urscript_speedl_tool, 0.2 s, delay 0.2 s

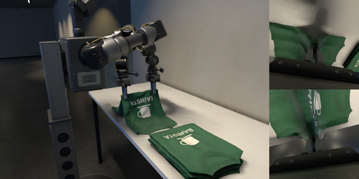R -75 395 1219, 2 100 -7, 41 -7 -91, 9. L 111 396 1306, 3 100 -6, 42 -7 -91, 8. Base. Camera 555, -1 28 96, 100 4 0

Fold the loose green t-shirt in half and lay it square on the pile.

speedl(in_tool([-0.008, 0.014, -0.029, -0.06, 0.00, 0.00]), a=5) # right
rq_move(244) # right
speedl(in_tool([-0.002, 0.013, -0.034, -0.06, 0.00, 0.00]), a=5) # left
rq_move(246) # left
set_base([0.000, 0.000, 0.00])
